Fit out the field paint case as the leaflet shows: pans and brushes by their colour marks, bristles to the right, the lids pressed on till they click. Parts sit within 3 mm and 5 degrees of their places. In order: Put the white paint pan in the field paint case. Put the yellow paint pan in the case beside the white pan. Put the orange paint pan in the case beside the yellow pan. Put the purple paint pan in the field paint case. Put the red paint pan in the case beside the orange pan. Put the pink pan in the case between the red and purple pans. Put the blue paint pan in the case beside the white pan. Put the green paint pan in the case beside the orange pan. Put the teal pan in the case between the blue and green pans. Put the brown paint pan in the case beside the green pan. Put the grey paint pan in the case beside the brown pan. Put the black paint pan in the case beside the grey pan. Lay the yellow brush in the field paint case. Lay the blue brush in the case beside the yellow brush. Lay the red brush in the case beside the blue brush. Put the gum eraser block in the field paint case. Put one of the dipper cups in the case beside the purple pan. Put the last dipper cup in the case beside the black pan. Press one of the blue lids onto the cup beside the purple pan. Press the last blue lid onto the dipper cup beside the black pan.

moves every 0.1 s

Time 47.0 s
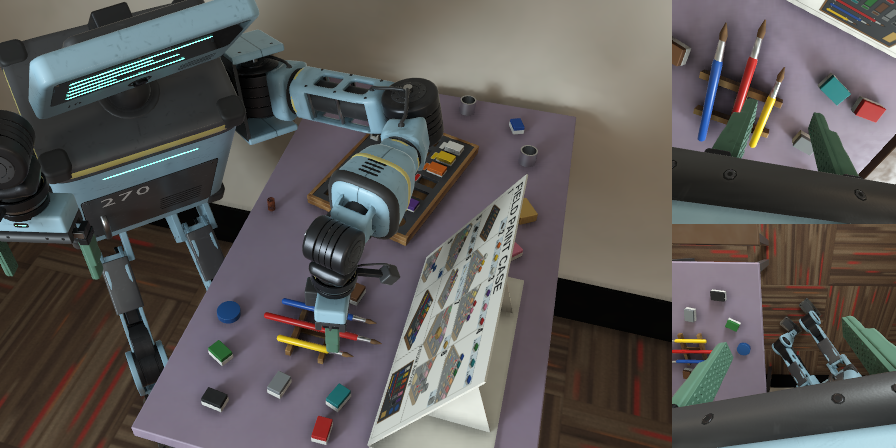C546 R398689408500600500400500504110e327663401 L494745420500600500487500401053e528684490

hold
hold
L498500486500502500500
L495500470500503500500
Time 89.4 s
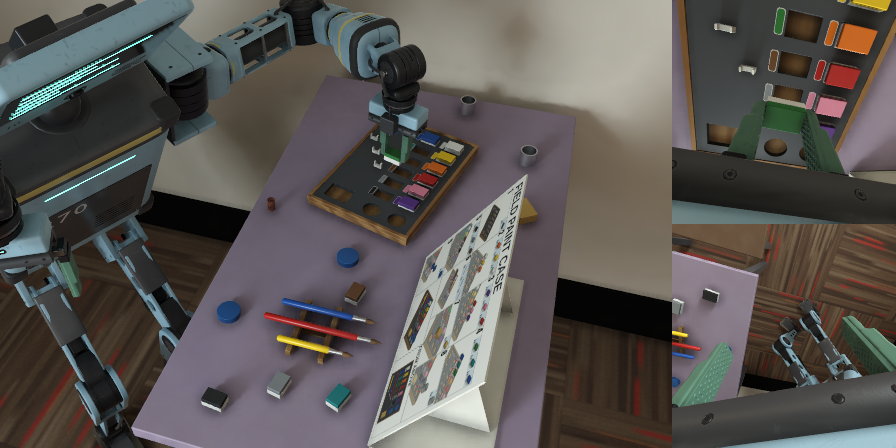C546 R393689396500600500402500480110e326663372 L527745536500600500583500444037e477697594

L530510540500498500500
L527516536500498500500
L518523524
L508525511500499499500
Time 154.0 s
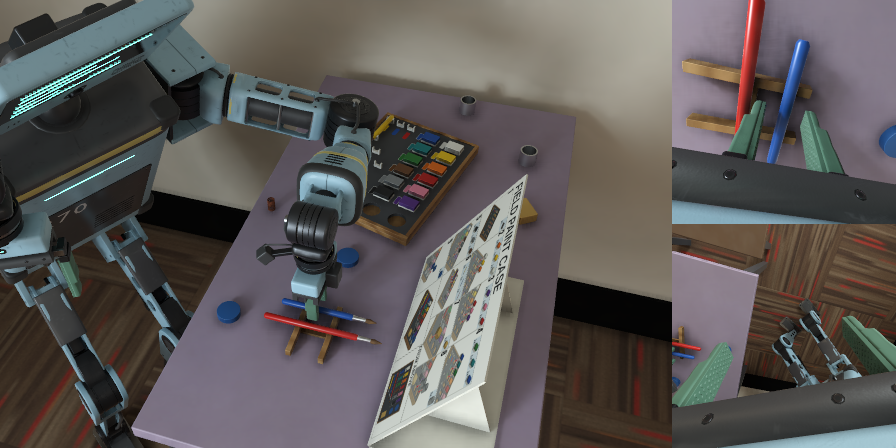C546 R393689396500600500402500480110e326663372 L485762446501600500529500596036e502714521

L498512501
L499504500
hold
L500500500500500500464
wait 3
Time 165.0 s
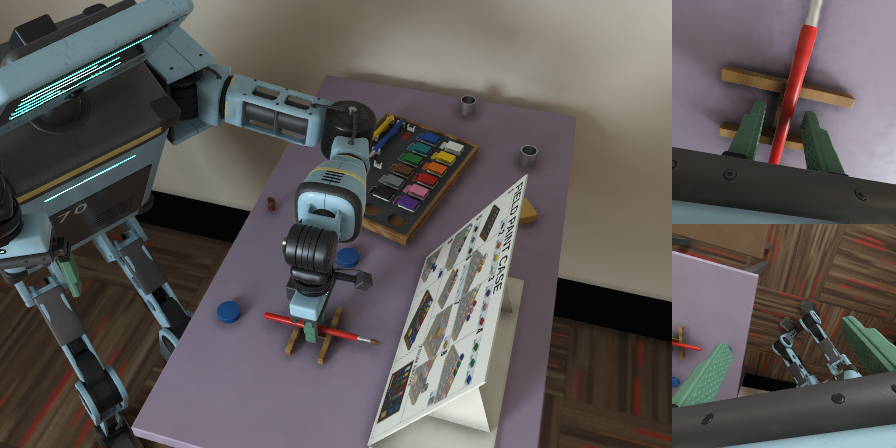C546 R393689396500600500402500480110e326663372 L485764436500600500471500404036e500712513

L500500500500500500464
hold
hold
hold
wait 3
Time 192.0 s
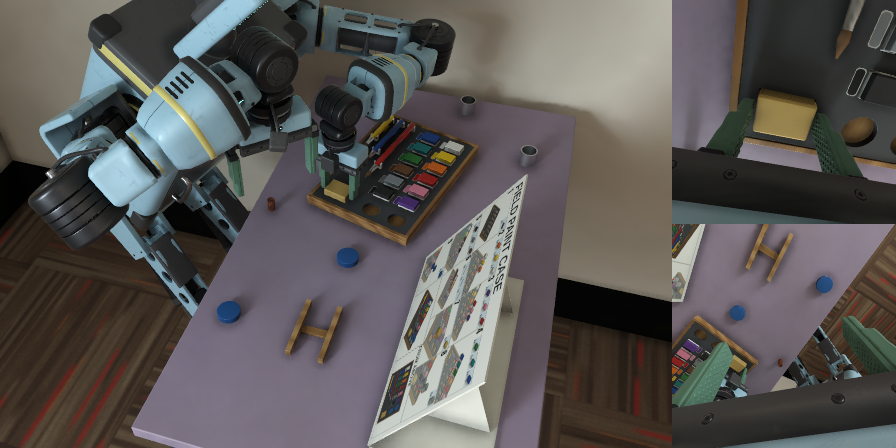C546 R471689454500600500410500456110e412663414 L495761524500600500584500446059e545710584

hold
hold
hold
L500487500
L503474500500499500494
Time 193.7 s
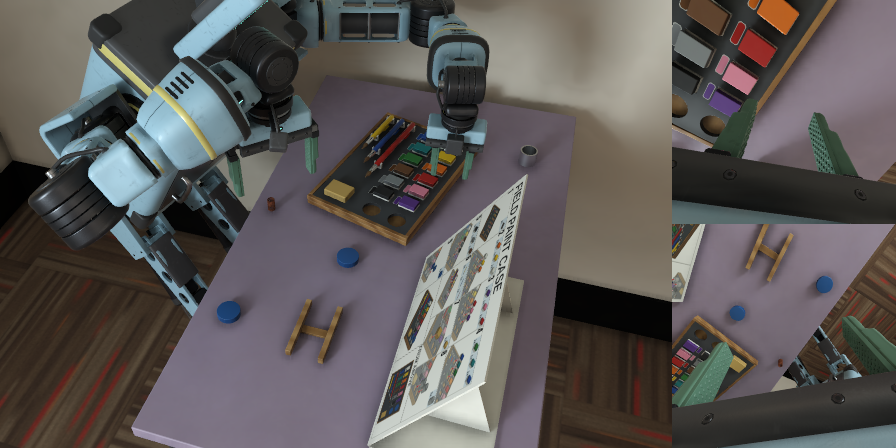C546 R471689454500600500410500456110e412663414 L555745520499600500599501483053e546701597

L548500522500490499500
L546500528500490499500
L544500532500490499500
L542501534500490500500
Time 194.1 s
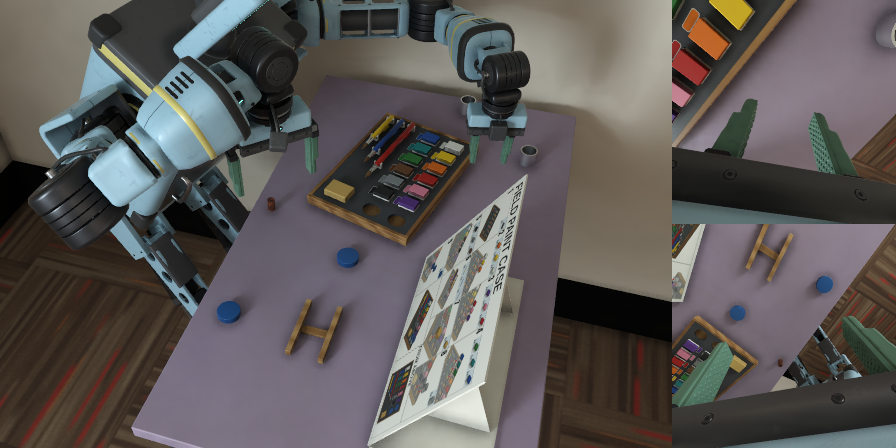C546 R471689454500600500410500456110e412663414 L573745530499600500600501497053e545701603

L541501534500490500500
L541501535500490499500
L541504534500490499500
L539509532500491499500
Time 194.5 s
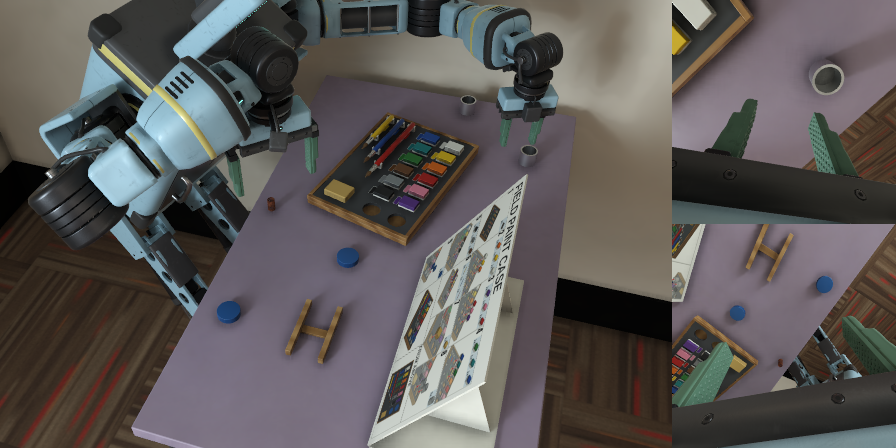C546 R471689454500600500410500456110e412663414 L591746546499600500599501512053e545701607

L528516523500493499500
L516519514500495500500
L507513506
hold
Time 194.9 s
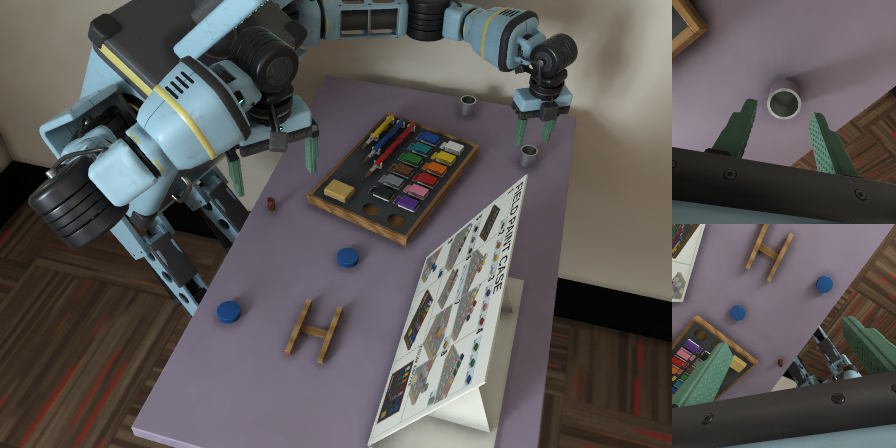C546 R471689454500600500410500456110e412663414 L602753555499600499598501522053e545703607

hold
hold
L499513499501500499500
L499525499e499507502
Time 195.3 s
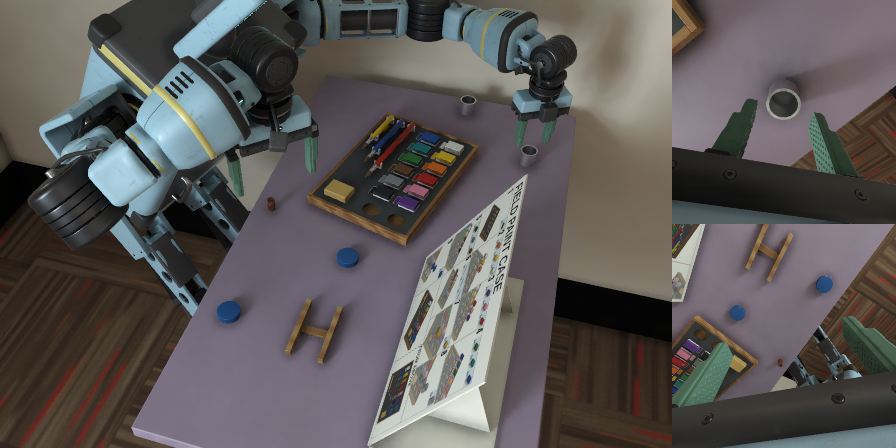C546 R471689454500600500410500456110e412663414 L602753555499600499598501522053e545704607

L499527499500500499500
L500521500500500499500
L500512500
L500504500
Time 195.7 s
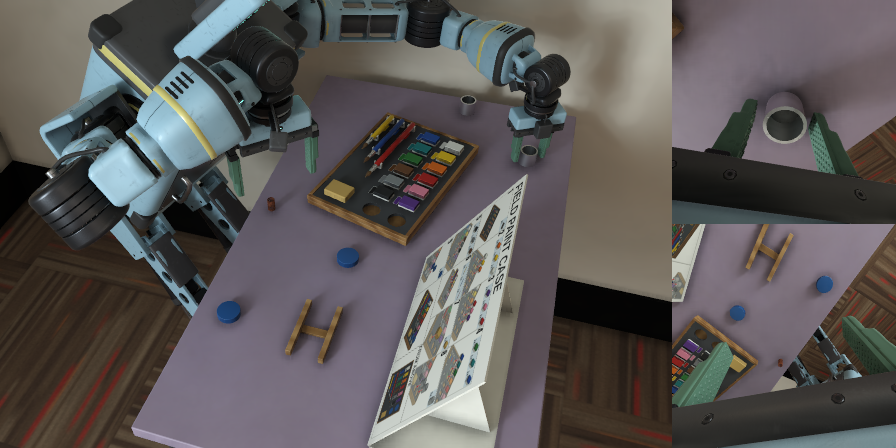C546 R471689454500600500410500456110e412663414 L602764555501600500598499522053e544707607

hold
L500500500500500500460
L500500500500500500460
L500500500500500500460
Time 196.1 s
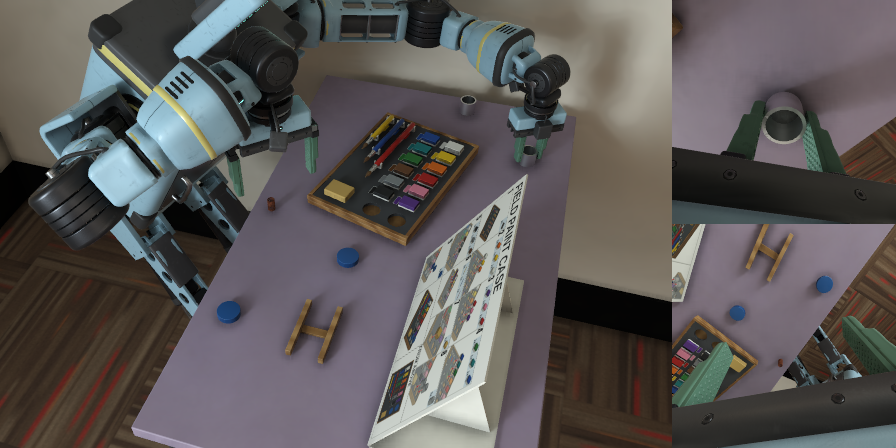C546 R471689454500600500410500456110e412663414 L602764555501600500598499522038e544707607

L500500500500500500490
L500500500500500500490
L500500500500500500490
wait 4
L500487500
L499473498500501500500
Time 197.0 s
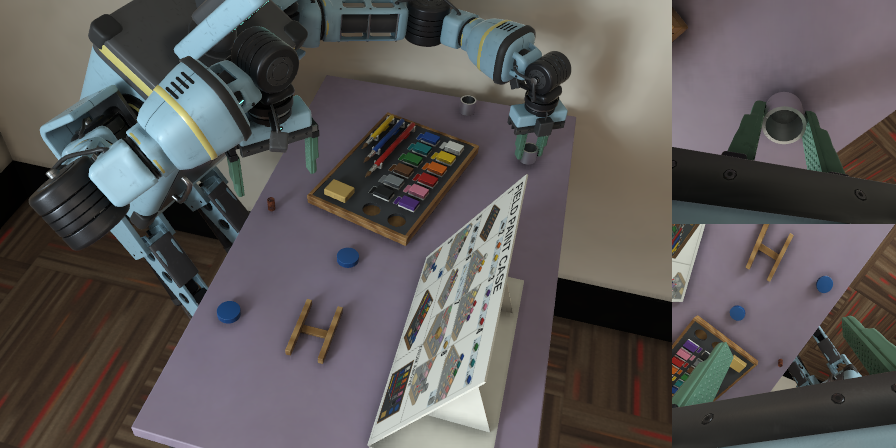C546 R471689454500600500410500456110e412663414 L602760555501600500598499521037e544706607

L497462491500506500500
L494460482500512500500
L489469469500515500500
L485481458500516501500
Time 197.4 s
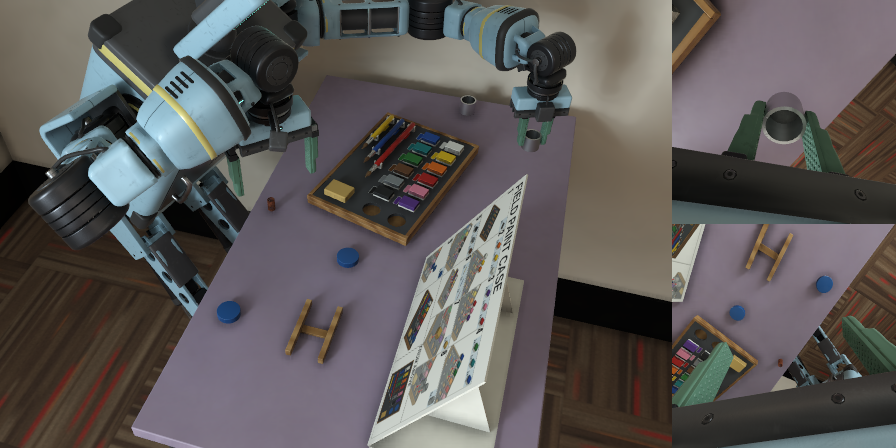C546 R471689454500600500410500456110e412663414 L598746544501600500600499503037e545700603

L482492453500516501500
L478497453500516500500
L470500460500516500500
L462501470500516500500
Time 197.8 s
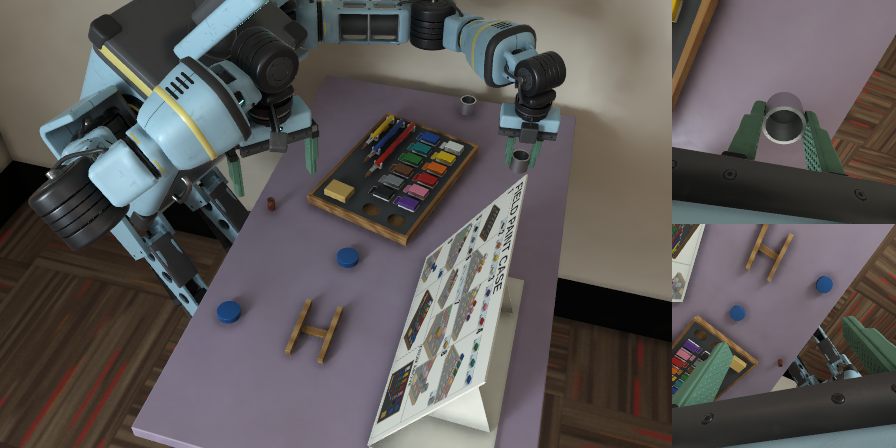C546 R471689454500600500410500456110e412663414 L587744525501600500598499479037e546699591

L455501488500516500500
L451500504500516501500e500501525
L450500513500515501500e499500530
L452500515500514501500e498501528
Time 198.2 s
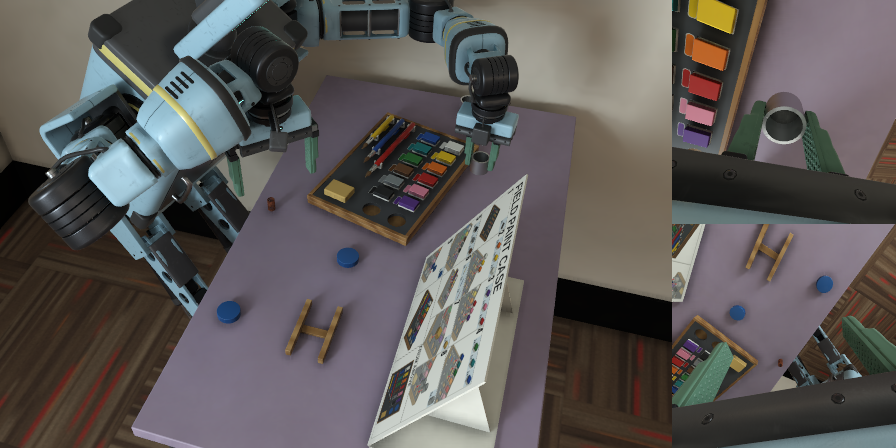C546 R471689454500600500410500456110e412663414 L566744527501600500590499456037e546700600

L459500512500512501500
L469500509500508501500
L483501506
hold
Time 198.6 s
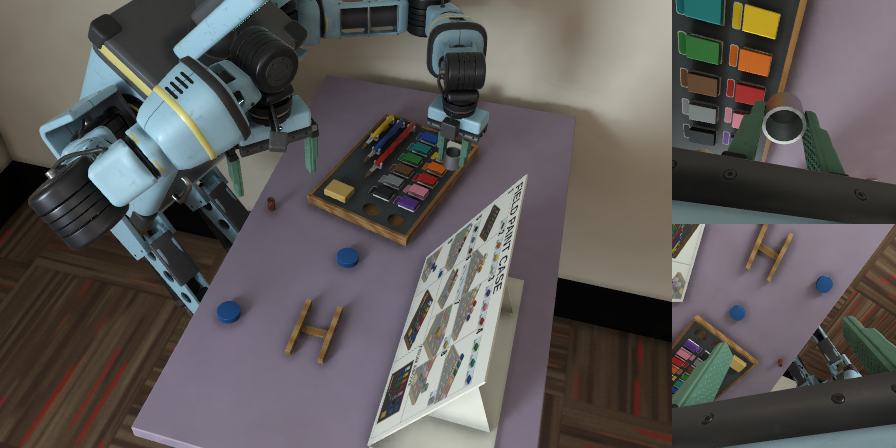C546 R471689454500600500410500456110e412663414 L554744530501600500585499447037e545701607

L500500500500500501500
hold
hold
B499497500
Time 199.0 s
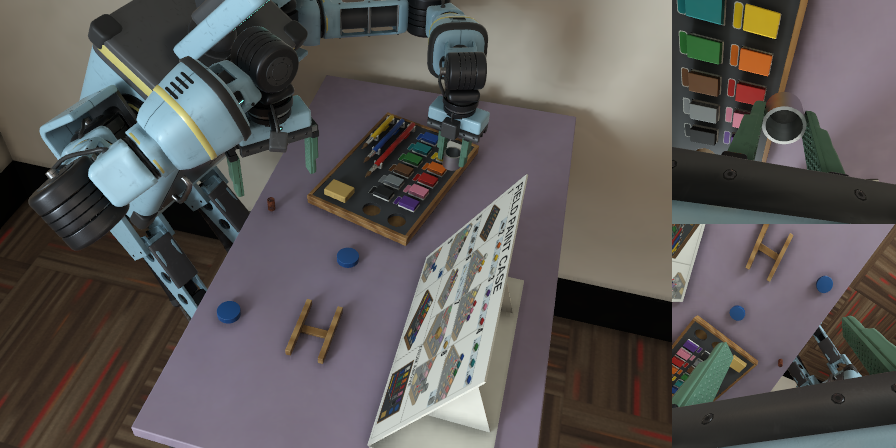C546 R471689454500600500410500456110e412663414 L554744530500600500585500447037e545701606

B497491500
B495484500
B494478500
L499499499 B493473500
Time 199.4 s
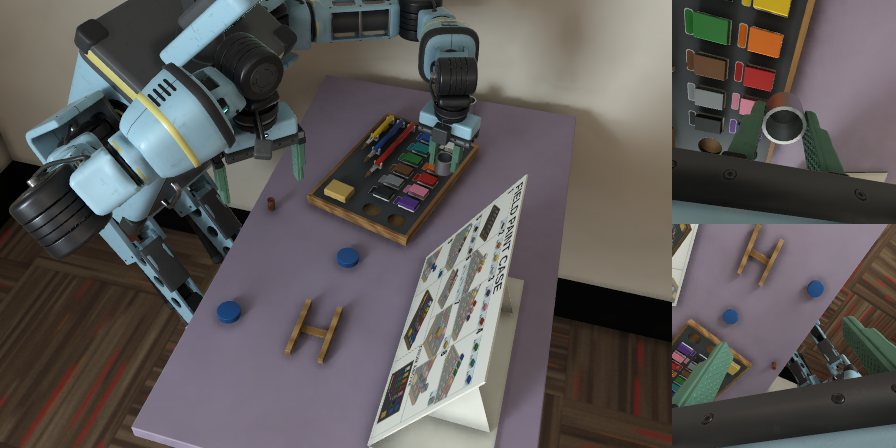C546 R465689449500600500410500456110e407663410 L549744525500600500585500447037e540701602

B492469501
B491467501
B490466500
B490466500
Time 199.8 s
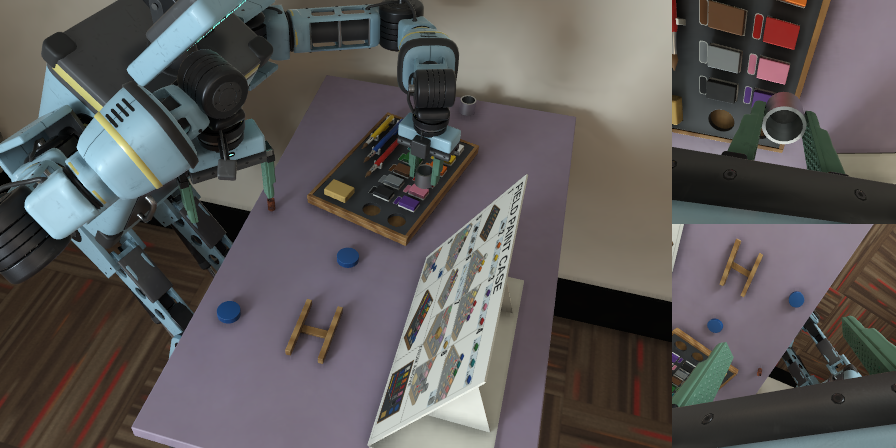C546 R454689439500600500410500456110e396663400 L537744515500600500585500447037e529701592

B491467500
B492471500
B493475500
B494480501
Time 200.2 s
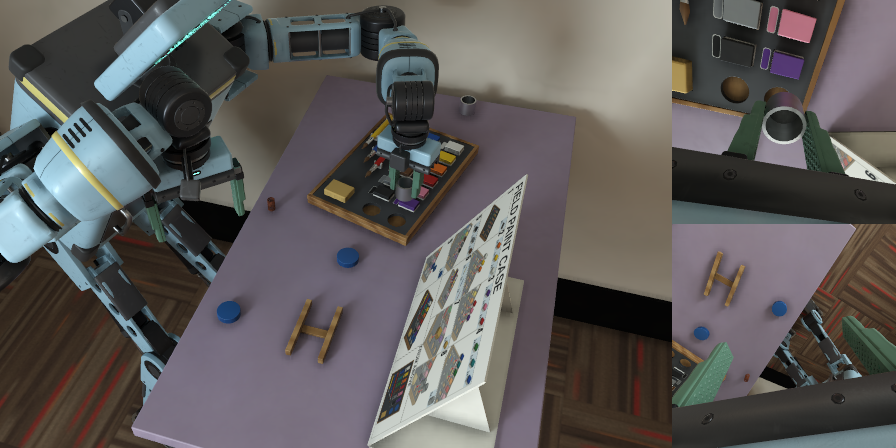C546 R445689431500600500410500455110e386663391 L529744507500600500585500447037e519701583

B495485501
B497491500
hold
hold
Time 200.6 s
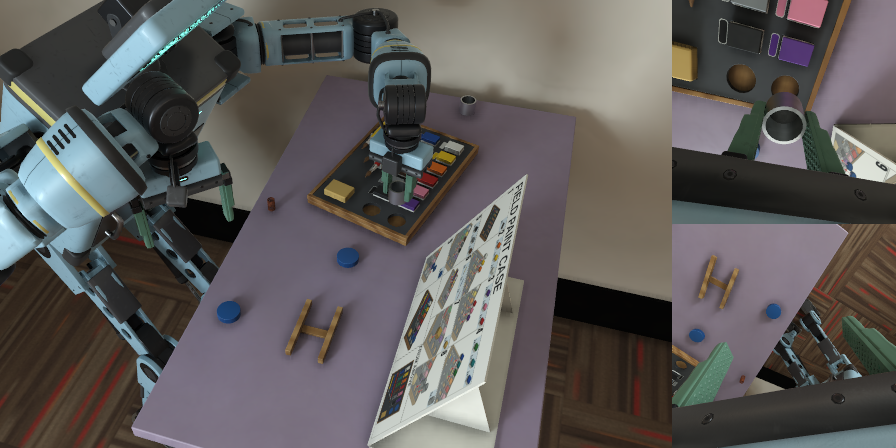C546 R441689428500600500411500455110e383663388 L525744504500600500585500448037e515701580

hold
hold
hold
hold
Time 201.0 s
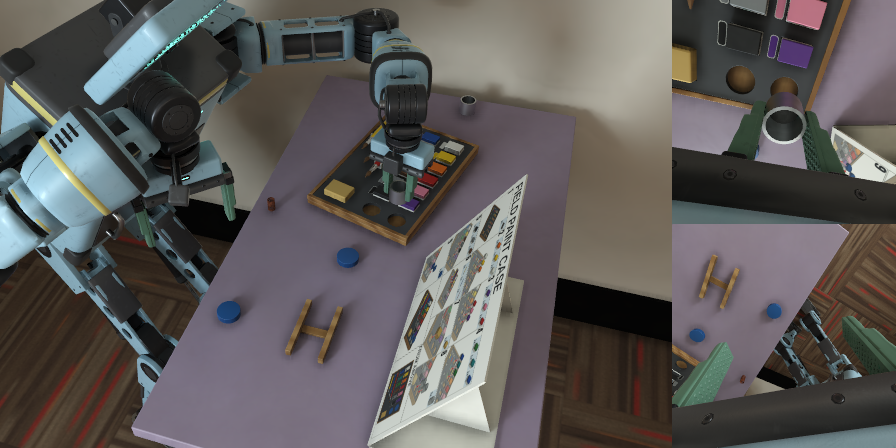C546 R442689428500600500411500455110e383663388 L525744504500600500585500448037e515701581

hold
L499511499
L498521498500501500500
L498525498
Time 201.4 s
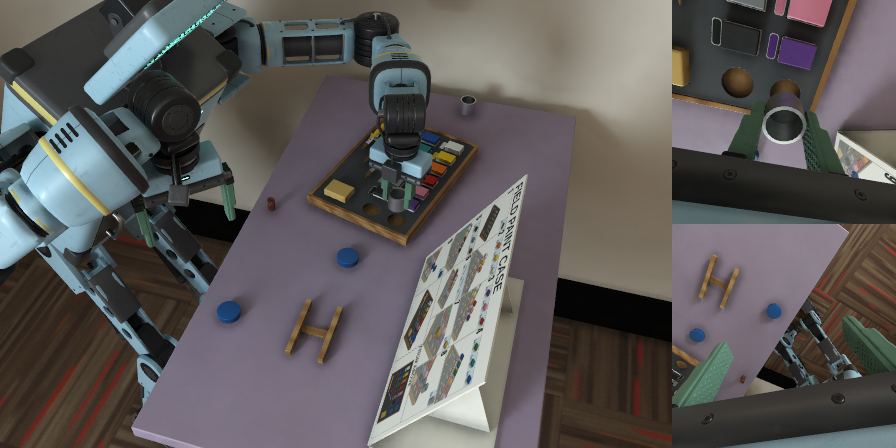C546 R442689428500600500411500455110e383663388 L525750503500600500585500447037e515703580

L499522499500501500500
L499513499
L500504500
L500500500
hold
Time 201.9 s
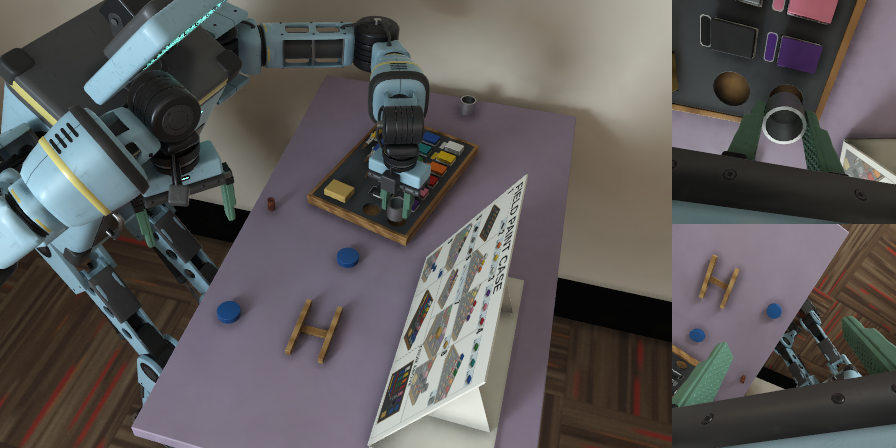C546 R442689428500600500411500455110e383663388 L524755503500600500584500446037e515706580

L500500500
L501501500502500503500
L501503500504500506500
L502504500504500507500
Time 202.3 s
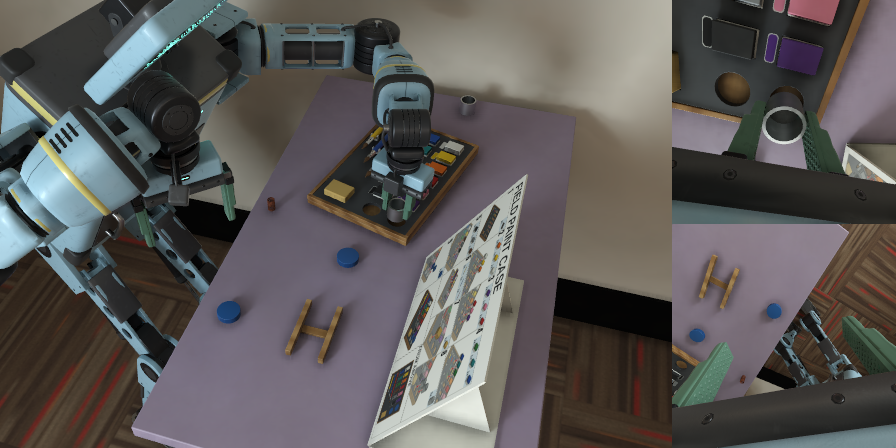C546 R442689428500600500411500455110e383663388 L525756503494600503584507446037e515706579

L502504501504500507500
L501504501
L500505500501500501500
L500506500
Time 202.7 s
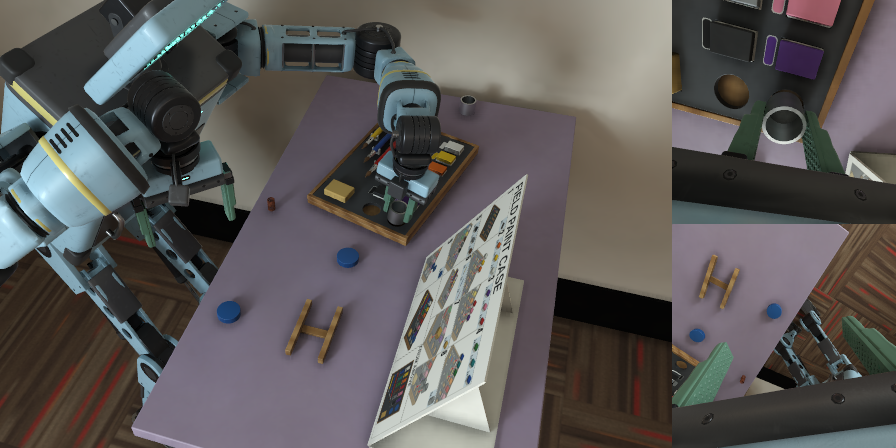C546 R442689428500600500411500455110e383663388 L525758503489599507584513447037e516707576

L500506500
L500504500500502500500
L501502500499509501500
L501502499498516500500
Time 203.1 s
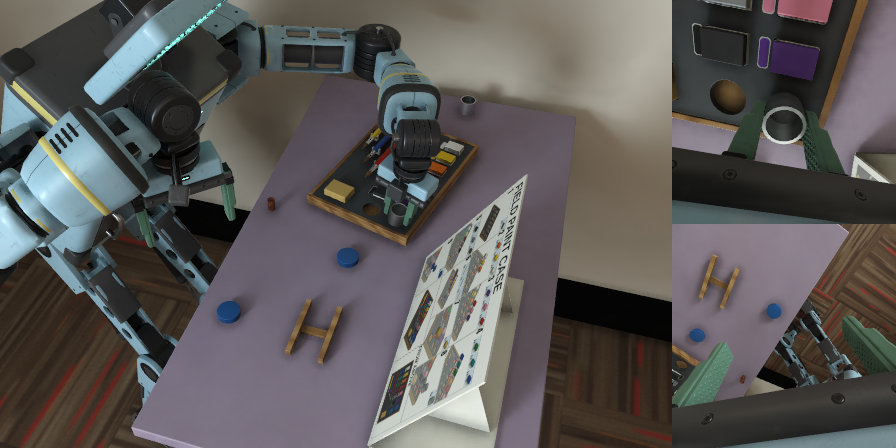C546 R442689428500600500411500455110e383663388 L525760503489599507580513442037e516708576

L500502499496517498500
L500502500495516495500
L500503501494516493500
L499503501495514494500
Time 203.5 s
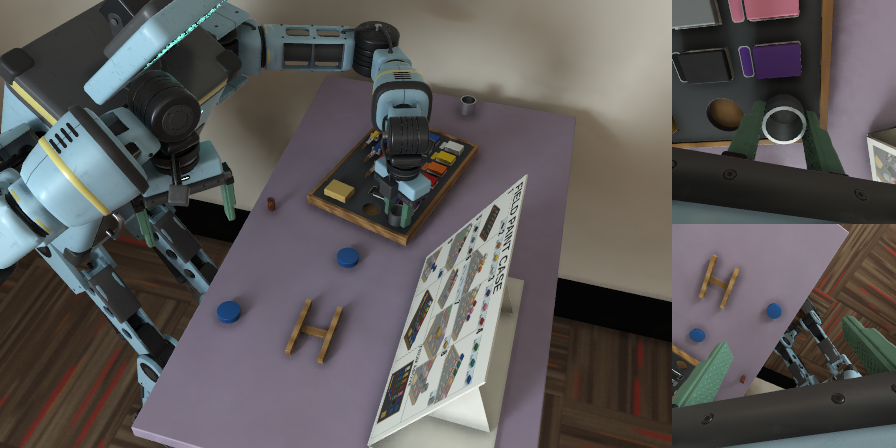C546 R442689428500600500411500455110e383663388 L525761504497600502563503423037e515708579

L499502500498508497500
hold
hold
L500502500500500501510
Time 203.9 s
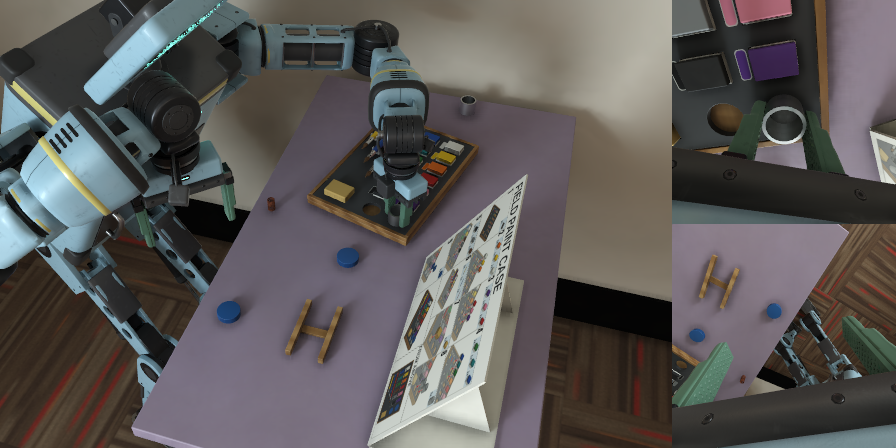C546 R442689428500600500411500455110e383663388 L525761504500600500558500418038e515708581

L500502500500500500506
hold
hold
hold
hold
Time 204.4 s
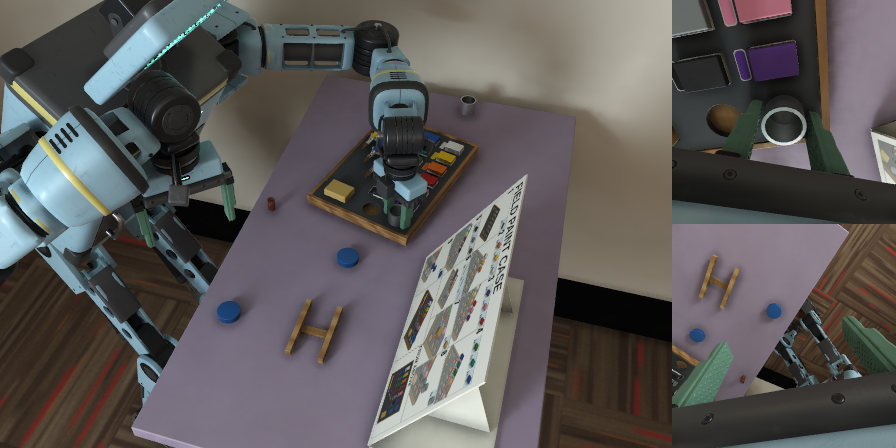C546 R442689428500600500411500455110e383663388 L525761504500600500558500418043e515709581

L500486500
L501471502500498500510e501484502
L507464514500493499500
L514467529502487499500
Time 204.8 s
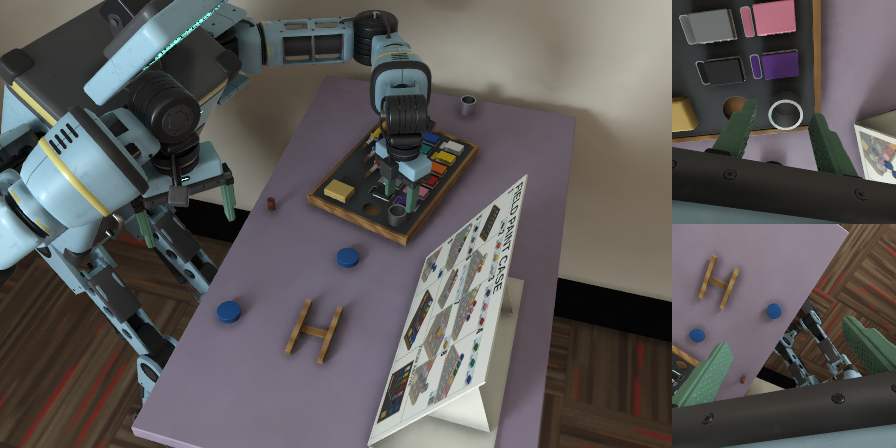C546 R442689428500600500411500455110e383663388 L527749508501600500564499423053e515703583

L520477541502484498500
L524488547502484498500
L525496550503484498500
L525499550504484498500
